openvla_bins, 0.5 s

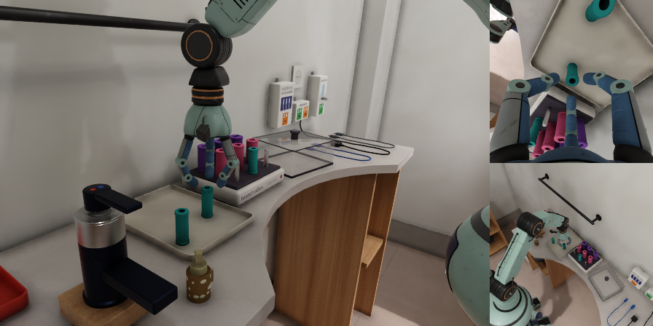R -74 29 693, -3 94 33, -87 -19 45, 43, tips 0 -30 146, 25 15 146, -26 15 146. Base. Camera 350, 4 -94 -33

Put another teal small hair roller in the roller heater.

126 135 129 128 128 129 62 128 132 128 126 126 128 131 126 128 128 128 128
